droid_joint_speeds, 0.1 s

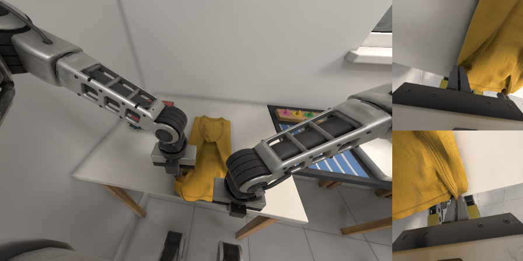R joints 100 18 -120 132 -100 66 -66, 251 -67 15, 0 -5 -100, -1 -100 5, 3. L joints 111 28 -125 128 90 -60 98, 311 105 45, 0 2 -100, 8 -100 -2, 3. Torso joints 301. Base. Camera 120 14 437, 70 12 -70, 17 -99 0

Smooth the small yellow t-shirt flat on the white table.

[0.00, 0.00, 0.00, 0.00, 0.00, 0.00, 0.00, 0.98, 0.02, 0.01, 0.02, 0.03, 0.01, -0.01, 0.02, 1.00, 0.000, 0.000, 0.000, 0.00]
